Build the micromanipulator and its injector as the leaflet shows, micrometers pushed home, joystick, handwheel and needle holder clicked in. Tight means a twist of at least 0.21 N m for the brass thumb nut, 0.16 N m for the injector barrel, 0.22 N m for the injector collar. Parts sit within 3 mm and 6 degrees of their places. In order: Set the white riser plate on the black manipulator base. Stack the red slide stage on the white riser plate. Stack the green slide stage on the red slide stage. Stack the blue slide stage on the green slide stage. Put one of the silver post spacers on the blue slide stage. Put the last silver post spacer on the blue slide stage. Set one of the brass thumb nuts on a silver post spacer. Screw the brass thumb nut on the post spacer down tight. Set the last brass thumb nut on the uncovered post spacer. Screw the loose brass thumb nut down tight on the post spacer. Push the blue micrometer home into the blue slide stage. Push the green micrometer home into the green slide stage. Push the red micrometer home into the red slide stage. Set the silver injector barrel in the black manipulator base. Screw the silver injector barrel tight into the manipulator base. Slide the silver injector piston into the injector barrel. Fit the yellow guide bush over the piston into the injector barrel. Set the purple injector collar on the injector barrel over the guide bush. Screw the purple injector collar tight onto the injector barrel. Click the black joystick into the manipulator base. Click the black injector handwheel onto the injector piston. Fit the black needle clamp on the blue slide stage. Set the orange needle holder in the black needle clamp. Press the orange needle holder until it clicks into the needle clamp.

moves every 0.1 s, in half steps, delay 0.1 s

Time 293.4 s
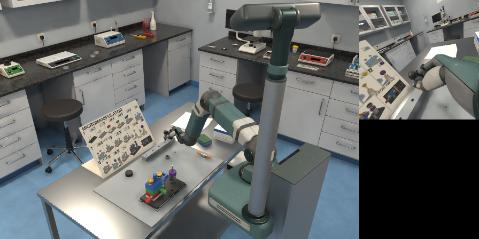C529 R479744649418548532536500593002t515537624i524554626m506555625e532644568

R510436374496490498500
R511442370496490498500
R510448368499488497500
R510452368499488497500
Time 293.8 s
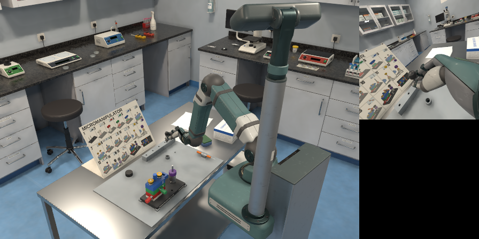C529 R483730619417550525529500596002t515537624i524554626m506555625e532624558

R510458363496486498500
R513466362496486498500
R511478361499484497500
R512490359499482497500
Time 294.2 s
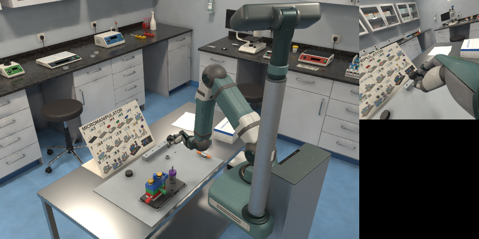C529 R486724591416552516520501598002t515538624i524554626m506555625e532612548

R511510361499482497500
R511532366498480499500
R510568385498482499500
R507596407498484499500
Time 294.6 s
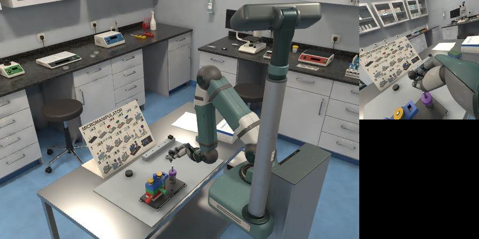C529 R489730568416553507509502600002t515538624i524554626m506555625e523617546

R502614438498488499500
R500612463
R501576483498496499500
R500536494
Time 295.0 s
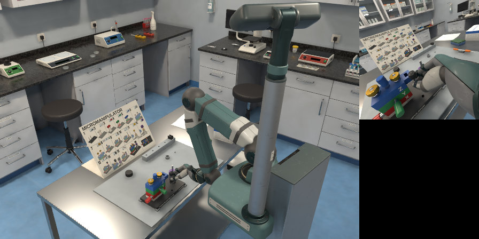C529 R489751559416554502504502600002t515538624i524554626m506555625e511642551

R501514498
R503510499
hold
R499502502
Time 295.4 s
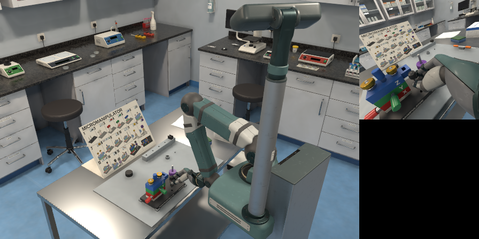C529 R489754559416554502504503600002t515538624i524554626m506555625e511645551

hold
R500500500
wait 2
R501516503497502503500
R503530503492506503500
